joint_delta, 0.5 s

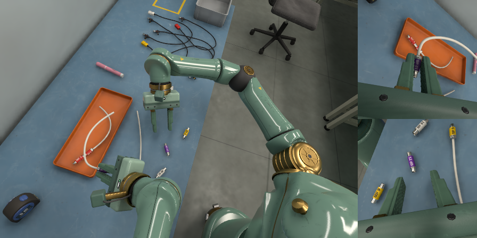R joints 118 53 -84 80 -91 122 -127, 575 -256 68, -31 56 -77, 88 48 0, 40. L joints 130 14 -88 98 -149 90 80, 671 -43 145, 75 -22 -62, 8 -90 42, 12. Torso joints 87. Camera 528 77 706, 0 -52 -86, -95 -28 16

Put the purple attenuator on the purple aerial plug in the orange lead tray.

R507498480499487528447500 L499508503506491500531488
